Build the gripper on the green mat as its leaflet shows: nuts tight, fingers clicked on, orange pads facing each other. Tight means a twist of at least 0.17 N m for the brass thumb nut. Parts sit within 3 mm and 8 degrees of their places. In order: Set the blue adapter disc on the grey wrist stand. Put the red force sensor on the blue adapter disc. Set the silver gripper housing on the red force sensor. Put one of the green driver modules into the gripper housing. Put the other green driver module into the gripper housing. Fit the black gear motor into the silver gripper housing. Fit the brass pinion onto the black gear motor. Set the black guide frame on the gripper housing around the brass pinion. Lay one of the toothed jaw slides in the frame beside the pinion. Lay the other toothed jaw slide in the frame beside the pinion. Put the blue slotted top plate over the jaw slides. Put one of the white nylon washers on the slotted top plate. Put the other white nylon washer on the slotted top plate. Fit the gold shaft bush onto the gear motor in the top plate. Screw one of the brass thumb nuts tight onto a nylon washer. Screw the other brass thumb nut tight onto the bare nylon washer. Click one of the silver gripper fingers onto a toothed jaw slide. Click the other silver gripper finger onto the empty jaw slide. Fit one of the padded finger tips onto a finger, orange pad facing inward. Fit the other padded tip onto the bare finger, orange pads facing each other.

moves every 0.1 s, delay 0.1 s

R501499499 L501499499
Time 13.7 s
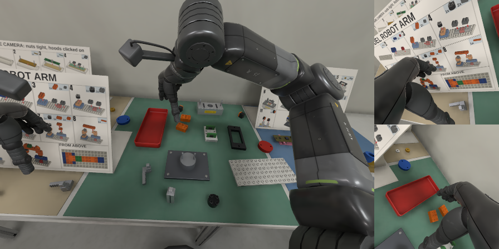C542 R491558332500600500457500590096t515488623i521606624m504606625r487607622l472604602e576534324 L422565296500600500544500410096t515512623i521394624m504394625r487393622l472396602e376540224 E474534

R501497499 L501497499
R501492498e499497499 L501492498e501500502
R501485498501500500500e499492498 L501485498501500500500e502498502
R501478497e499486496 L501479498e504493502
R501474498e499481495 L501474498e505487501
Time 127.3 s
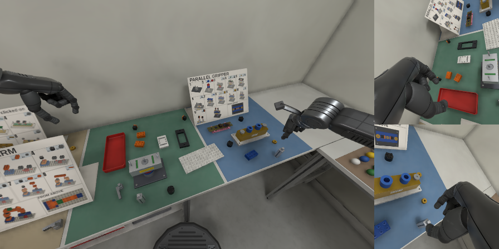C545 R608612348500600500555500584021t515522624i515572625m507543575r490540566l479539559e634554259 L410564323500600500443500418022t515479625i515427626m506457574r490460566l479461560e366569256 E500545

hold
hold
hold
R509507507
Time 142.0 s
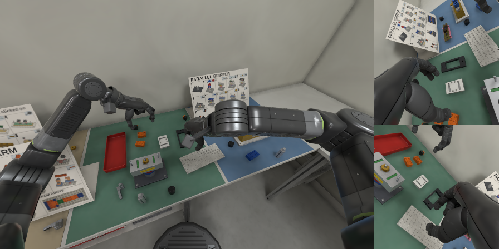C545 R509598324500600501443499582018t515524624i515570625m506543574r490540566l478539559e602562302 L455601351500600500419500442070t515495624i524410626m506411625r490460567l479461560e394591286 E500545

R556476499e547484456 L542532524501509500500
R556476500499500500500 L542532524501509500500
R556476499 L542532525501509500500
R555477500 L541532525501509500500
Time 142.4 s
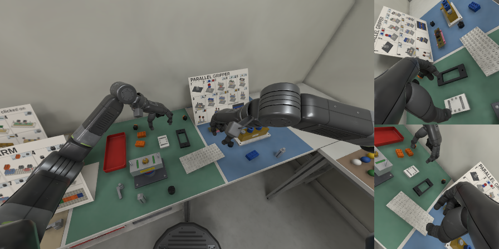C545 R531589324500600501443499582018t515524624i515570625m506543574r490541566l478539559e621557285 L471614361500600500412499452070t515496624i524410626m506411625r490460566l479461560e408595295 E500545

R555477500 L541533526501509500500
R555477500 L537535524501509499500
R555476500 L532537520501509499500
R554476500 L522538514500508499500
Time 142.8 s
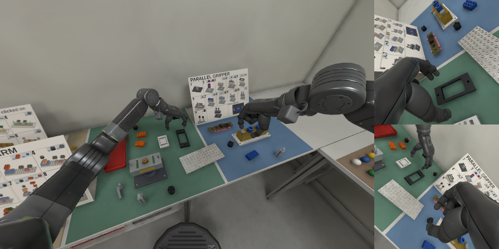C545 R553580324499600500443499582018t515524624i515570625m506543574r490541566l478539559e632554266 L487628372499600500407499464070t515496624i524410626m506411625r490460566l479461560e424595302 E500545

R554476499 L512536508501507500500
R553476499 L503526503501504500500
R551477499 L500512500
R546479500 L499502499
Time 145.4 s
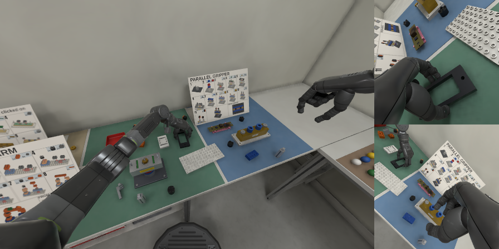C545 R590565325500600500443500582018t515524624i515570625m506543574r490541566l478539559e637552245 L493653376500600500404500473055t515489625i524419626m506419625r490460566l479461560e437599302 E500545

Lt500493499i500501499m500502499l500500499
Lt501483498i500504499m500505498r500500497l500500497
Lt502475497i499507499m500509498
Lt502478497i499508499r500500497l501500497
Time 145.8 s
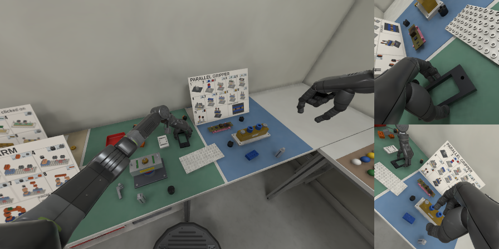C545 R590565325500600500443500582018t515524624i515570625m506543574r490541566l478539559e637552246 L493653376500600500404500473053t515488624i524420625m506420625r490460564l479461558e437599302 E500545

Lt502477496i499511499m500512498r500500497l501500497
hold
Lr500500497l500500498
L499496499r500500497l500500498
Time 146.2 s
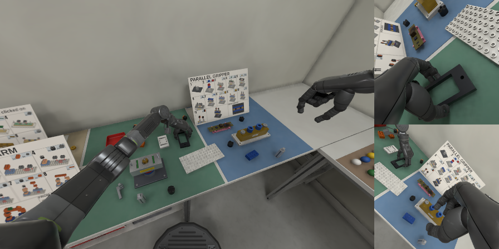C545 R590565325500600500443500582018t515524624i515570625m506543574r490541566l478539559e637552246 L493653376500600500404500473052t515488624i524420625m506420625r490460561l479461555e437599302 E500545

L499490499
L498481498500502500500r500499498l500499498
R498498498 L497472496500504500500
L492465491500508500500
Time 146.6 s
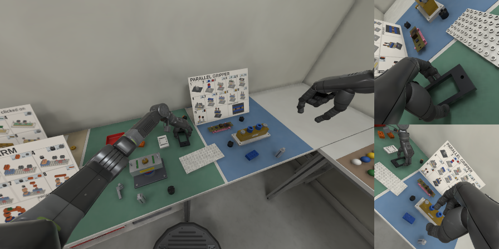C545 R590565325500600500443500582018t515524624i515570625m506543574r490540566l478539559e637552245 L493649375499600500403499475052t515488624i524420625m506420625r490460558l479460552e436599302 E500545

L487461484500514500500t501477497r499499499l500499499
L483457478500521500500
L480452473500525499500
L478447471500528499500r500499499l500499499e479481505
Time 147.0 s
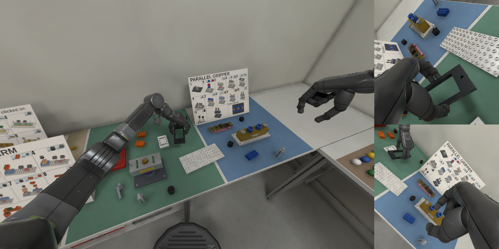C545 R590565325500600500443500582018t515524624i515570625m506543574r490541566l478539559e637552245 L488634369499600501400499496052t515488624i524420625m506420625r490459557l478459551e430596303 E500545

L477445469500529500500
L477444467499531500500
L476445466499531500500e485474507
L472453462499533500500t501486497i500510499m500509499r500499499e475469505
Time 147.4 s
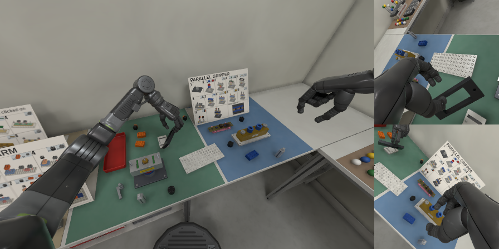C545 R590565325500600500443500582018t515524624i515570625m506543574r490541566l478539559e637552245 L480613357500600501406500535024t516469622i523429624m506430623r490458556l478458551e422589305 E500545

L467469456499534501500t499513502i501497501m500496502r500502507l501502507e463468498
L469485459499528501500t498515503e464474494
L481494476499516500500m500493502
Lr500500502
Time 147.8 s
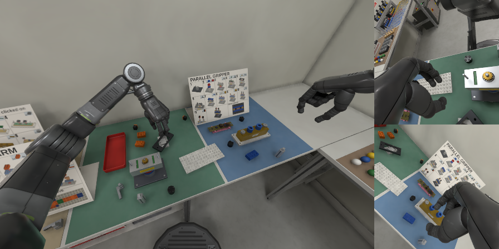C545 R590565325500600500443500582018t515524624i515570625m506543574r490541566l478539559e637552246 L469602342500600502427498568033t515476624i524428625m506428625r490460562l479460557e410578305 E500545

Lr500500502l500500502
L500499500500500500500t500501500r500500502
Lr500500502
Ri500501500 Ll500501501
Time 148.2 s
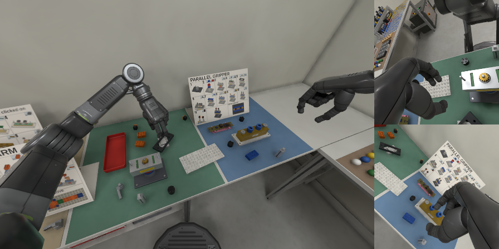C545 R591565325500600500443500582018t515524624i515570625m506543574r490540566l478539559e637552245 L468602341500600501429499570037t515479624i524427625m506427625r490460565l479460559e408576304 E500545

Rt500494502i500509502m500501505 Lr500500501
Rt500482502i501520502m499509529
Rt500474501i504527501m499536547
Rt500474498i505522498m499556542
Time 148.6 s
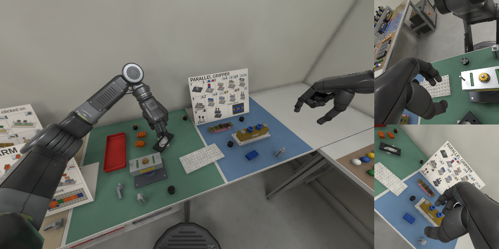C545 R591565325500600500443500582038t515513626i516584627m505546593r490541566l478539559e637552246 L468602341500600502429499570037t515479624i524427625m506427625r490460566l478461560e408576304 E500545

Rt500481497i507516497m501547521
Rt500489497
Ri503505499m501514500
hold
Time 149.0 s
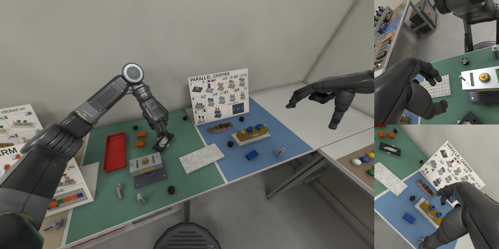C545 R591565325500600500443500582096t515489623i523605625m506599625r490540566l478539559e637552245 L468602341500600502429499570037t515479624i524427625m506427625r490460566l478461560e408576304 E500545

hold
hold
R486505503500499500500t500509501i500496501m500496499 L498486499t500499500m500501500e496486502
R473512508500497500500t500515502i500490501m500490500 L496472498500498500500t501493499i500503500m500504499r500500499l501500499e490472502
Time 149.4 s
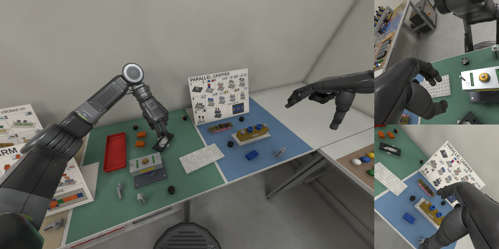C545 R590565325500600500443500582096t515488623i523606624m506606625r490541566l478539559e637552245 L468602341500600501429499570037t515479624i524427625m506427625r490460566l478461560e408576304 E500545

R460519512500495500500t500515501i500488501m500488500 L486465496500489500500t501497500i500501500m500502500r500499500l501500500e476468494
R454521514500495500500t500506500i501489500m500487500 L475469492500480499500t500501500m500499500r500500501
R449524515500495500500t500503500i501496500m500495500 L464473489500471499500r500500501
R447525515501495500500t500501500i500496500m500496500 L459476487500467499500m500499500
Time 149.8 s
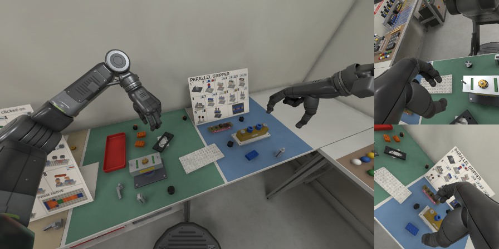C545 R575573330500600499439500579074t515503624i524592626m506592625r490541566l478539559e635553254 L462590339500600502417499556033t515477624i524428625m506428625r490460566l479461560e400567302 E500545

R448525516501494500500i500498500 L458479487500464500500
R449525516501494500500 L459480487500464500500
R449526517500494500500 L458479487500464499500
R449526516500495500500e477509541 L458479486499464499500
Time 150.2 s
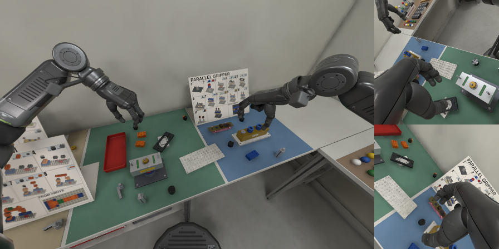C545 R555583337500600500433500574071t515504624i524589626m506590625r490541566l478539559e630557270 L446582335499600502401499511035t515479624i524428625m506428625r490460566l479461560e383564287 E500545

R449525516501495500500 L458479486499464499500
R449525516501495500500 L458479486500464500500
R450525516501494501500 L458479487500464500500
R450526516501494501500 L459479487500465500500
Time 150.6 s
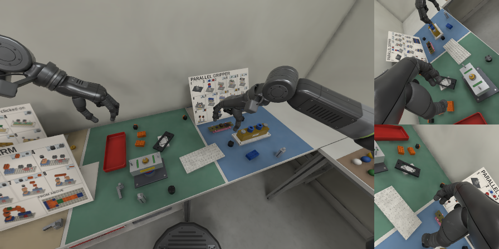C545 R535593344500600500427500569071t515504624i524589626m506590625r490541566l478539559e620561286 L430573330499600501407500463035t515479624i524428625m506428625r490460566l479461560e370559268 E500545

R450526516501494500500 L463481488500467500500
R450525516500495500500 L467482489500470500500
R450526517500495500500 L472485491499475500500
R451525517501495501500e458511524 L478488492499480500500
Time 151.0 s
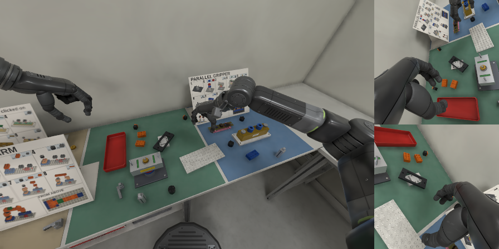C545 R515603350500600499422501563071t515504624i524589626m506590625r490541566l478539559e605567300 L415566325500600501432500426035t515479624i524428625m506428625r490460566l479461560e365555251 E500545

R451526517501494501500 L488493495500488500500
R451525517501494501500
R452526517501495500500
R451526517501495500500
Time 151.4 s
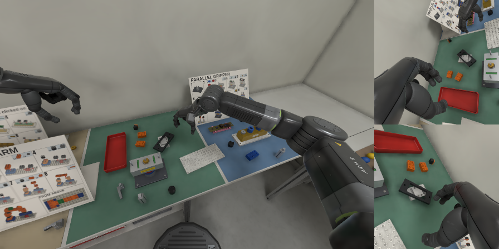C545 R495615357500600499417500556071t515504624i524589626m506590625r490541566l478539559e588572309 L411565324500600500444500417035t515479624i524428625m506428625r490460566l479461560e364553245 E500545

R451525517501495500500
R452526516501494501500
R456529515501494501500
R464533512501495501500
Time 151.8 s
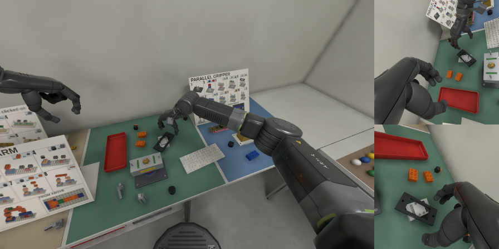C545 R475626364500600499413500550071t515504624i524589626m506590625r490541566l478539559e567577313 L411565324500600500443500418035t515479624i524428625m506428625r490460566l479461560e364553245 E500545

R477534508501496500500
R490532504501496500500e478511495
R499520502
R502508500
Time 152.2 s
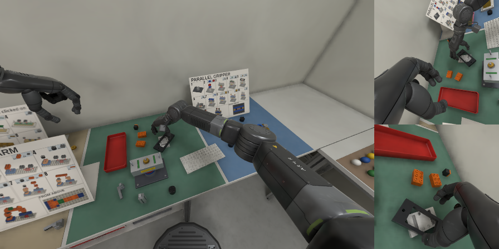C545 R467639367500600500410501544071t515504624i524589626m506590625r490541566l478539559e552582311 L411565324500600500443500418035t515479624i524428625m506428625r490460566l479461560e365553245 E500545

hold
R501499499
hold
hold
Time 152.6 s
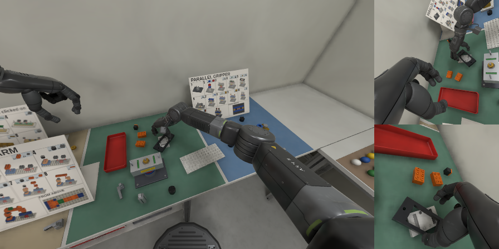C545 R467640367500600500410500544071t515504624i524589626m506590625r490541566l478539559e551583311 L411565324500600500443500418035t515479624i524428625m506428625r490460566l479461560e364553245 E500545

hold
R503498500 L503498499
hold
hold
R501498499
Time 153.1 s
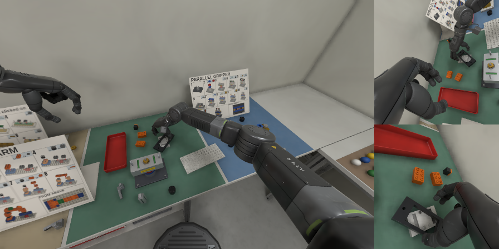C545 R467640367500600500410500544071t515504624i524589626m506590625r490541566l478539559e552583311 L411565324500600500443500418035t515479624i524428625m506428625r490460566l479461560e365553246 E500545

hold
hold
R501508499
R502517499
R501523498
